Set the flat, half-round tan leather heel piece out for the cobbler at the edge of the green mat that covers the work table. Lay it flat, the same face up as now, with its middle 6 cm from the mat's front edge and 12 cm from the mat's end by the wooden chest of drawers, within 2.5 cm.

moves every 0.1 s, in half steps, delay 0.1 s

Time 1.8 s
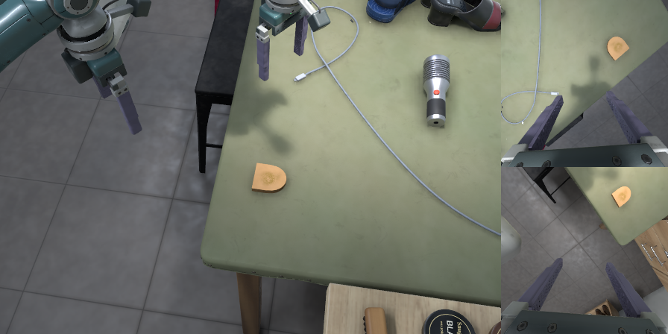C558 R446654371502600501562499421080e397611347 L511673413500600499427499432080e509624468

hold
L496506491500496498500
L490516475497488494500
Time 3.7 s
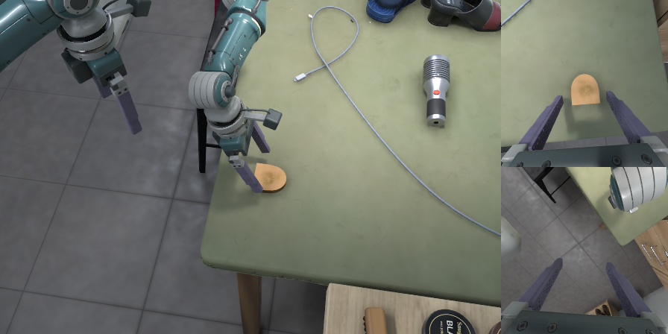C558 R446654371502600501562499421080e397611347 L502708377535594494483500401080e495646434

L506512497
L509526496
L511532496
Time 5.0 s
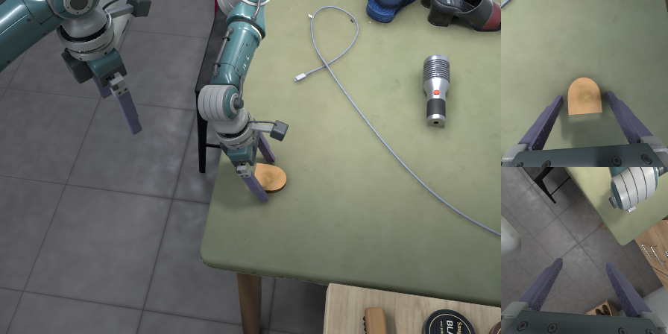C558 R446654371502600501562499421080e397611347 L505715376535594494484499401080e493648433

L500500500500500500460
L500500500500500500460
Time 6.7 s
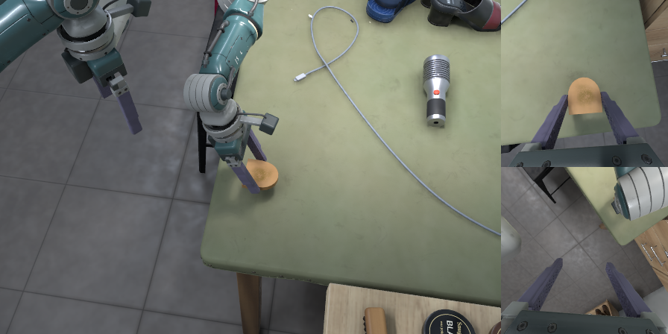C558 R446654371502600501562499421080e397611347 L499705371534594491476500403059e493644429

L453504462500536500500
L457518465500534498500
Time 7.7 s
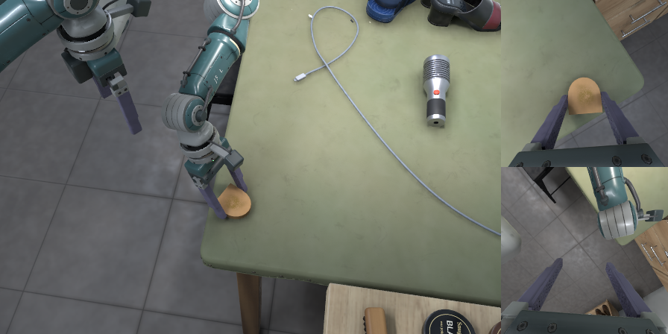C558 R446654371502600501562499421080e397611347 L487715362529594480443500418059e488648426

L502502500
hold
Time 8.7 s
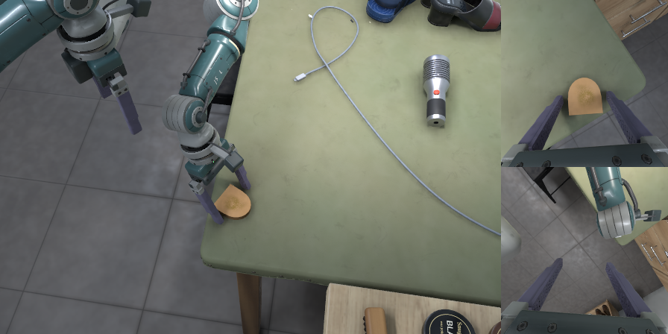C558 R446654371502600501562499421080e397611347 L488716362530593480443500418080e488648426

L500470500
L498448500
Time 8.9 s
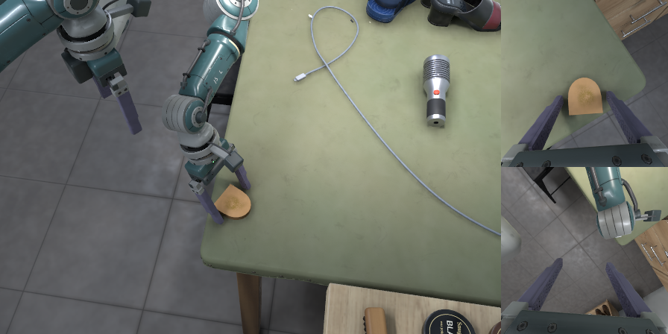C558 R446654371502600501562499421080e397611347 L487714362530593480443500418080e488647426

L498430502
L496424503
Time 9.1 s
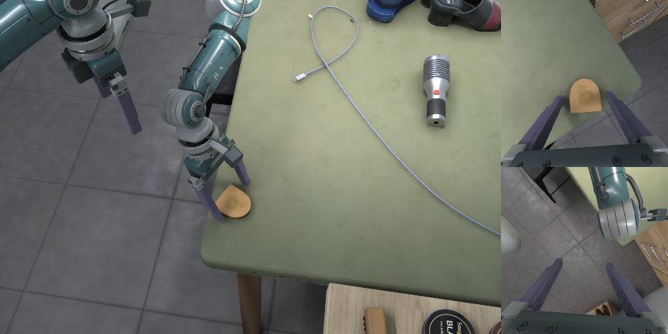C558 R446654371502600501562499421080e397611347 L487709362530593480443500418080e490645426

L496430503
L496452503
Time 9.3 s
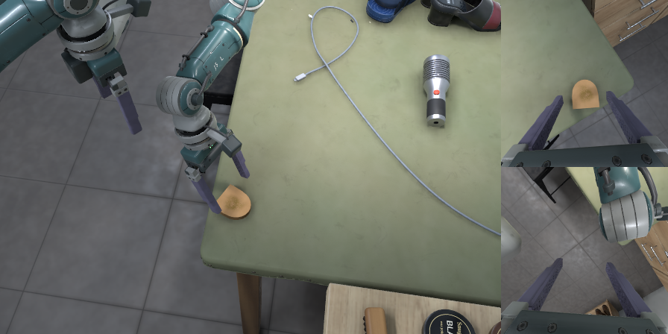C558 R446654371502600501562499421080e397611347 L487701363530593479443500418080e492642426

L498476502
hold
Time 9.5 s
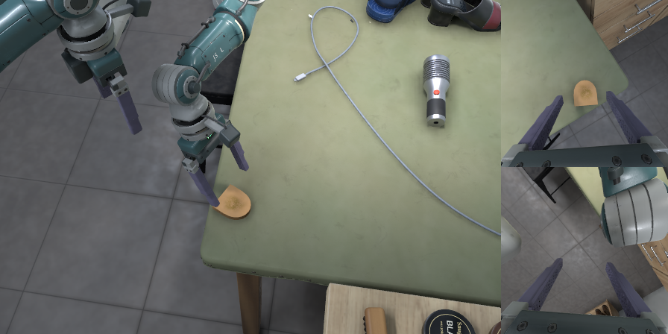C558 R446654371502600501562499421080e397611347 L487697363530593480443500418080e492641425

hold
hold
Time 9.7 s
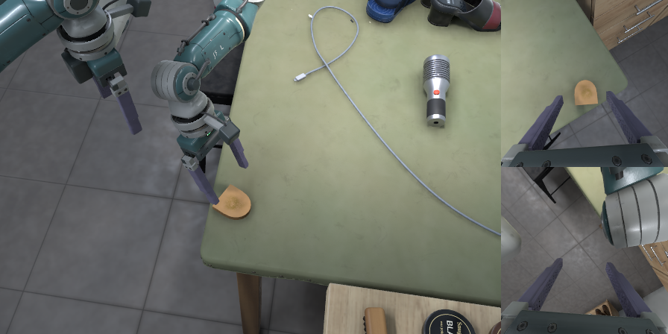C558 R446654371502600501562499421080e397611347 L487696363530593480443500418080e493641425

hold
hold
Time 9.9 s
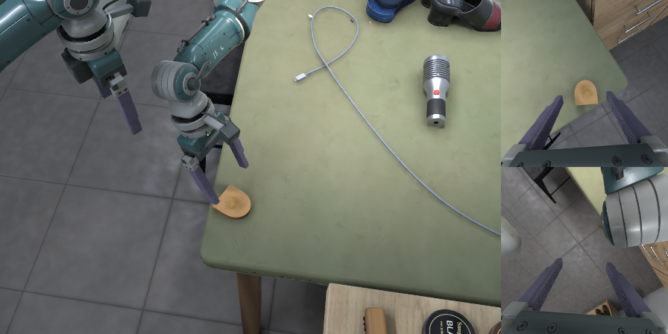C558 R446654371502600501562499421080e397611347 L487696363530593480443500418080e492641425

hold
hold
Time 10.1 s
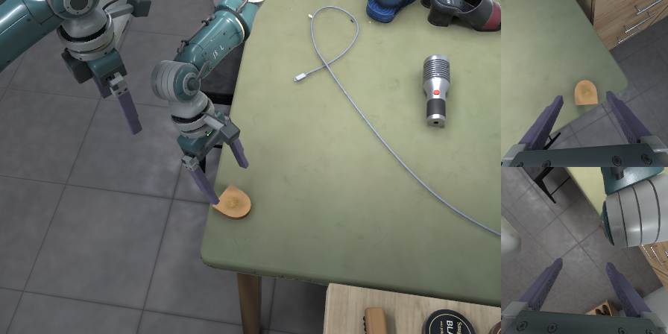C558 R446654371502600501562499421080e397611347 L487696363530593480443500418080e492641425

hold
hold
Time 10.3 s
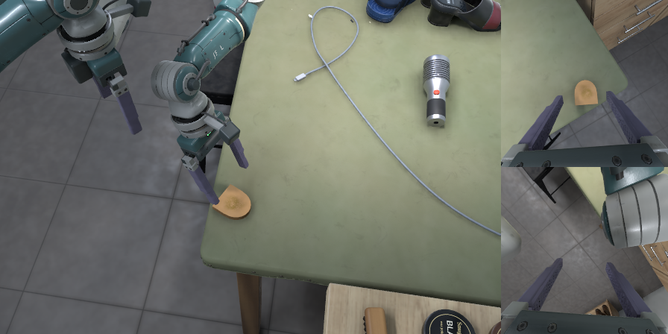C558 R446654371502600501562499421080e397611347 L487696363530593480443500418080e492641425

done
